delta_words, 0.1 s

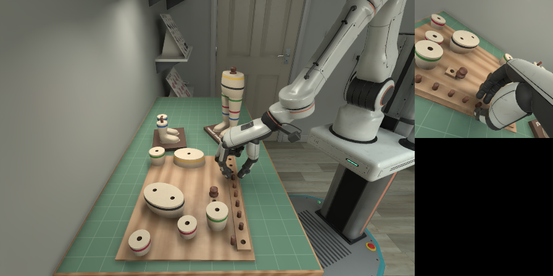R 93 445 546, -7 100 0, -99 -7 14, 18, tips 21 47 176, 33 87 178, 9 86 177, -14 58 93, -30 55 84. Base. Camera 492, 0 50 87, 100 -1 0

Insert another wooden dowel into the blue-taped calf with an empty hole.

R down 7 tipaway 0 close 3t500503500i500498500m500498500r500500499l500500499 B500500500
